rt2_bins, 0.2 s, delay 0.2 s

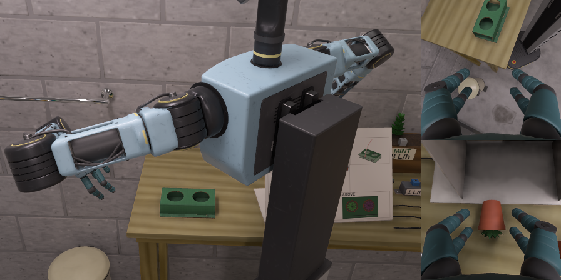R 108 -489 62, -40 30 -87, 60 80 0, 69, tips 19 -43 131, 19 42 131, -19 42 131, -19 -42 131. L 413 222 172, -11 -48 -87, -90 42 -11, 70, tips 19 43 131, 19 -43 131, -19 -43 131, -19 43 131. Base. Camera -484 728 927, 59 -62 -52, -71 -71 4

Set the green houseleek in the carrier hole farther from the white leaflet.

0 127 128 122 129 127 128 95 128 128 128 128 128 128 128 128 128 128 128 128 128 128 128 128 128 128 95 128 128 128 128 128 128 128 128 128 128 128 128 128 128 128
